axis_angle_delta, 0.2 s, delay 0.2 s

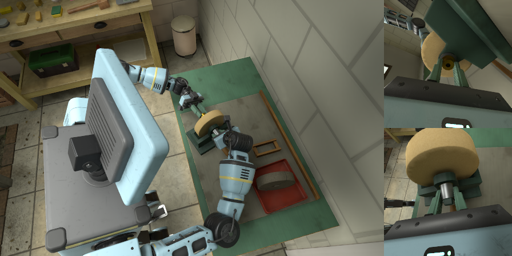R 509 141 975, -14 65 -75, 98 21 0, 27. L 482 263 981, 22 -97 1, 88 20 -44, 27. Base. Camera 289 -301 1922, 11 47 -87, 94 -33 -6

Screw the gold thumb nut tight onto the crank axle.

right position: 0.0 0.0 0.1; rotation: 0.96 0.28 -0.01 0.4; gripper: 0.0
left position: 0.0 0.0 -0.1; rotation: 0.23 -0.97 0.00 50.3; gripper: 2.2
base: 0.0 0.0 0.0
